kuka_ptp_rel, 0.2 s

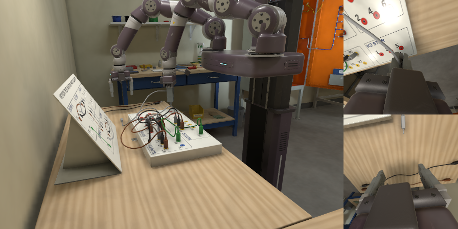R joints 21 59 11 75 -1 35 -113, 514 -366 941, 1 -1 -100, 100 5 0, 94. L joints -58 65 -6 96 1 26 28, 293 -190 927, -1 1 -100, -50 -87 0, 12. Torso joints 836. Base. Camera 635 876 1210, -29 -90 -31, -95 32 -3

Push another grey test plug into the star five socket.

R: GRIP(94.0)
L: PTP_REL {A1 0.00, A2 0.25, A3 0.13, A4 -0.08, A5 -0.04, A6 -0.50, A7 0.04}
L: GRIP(0.0)
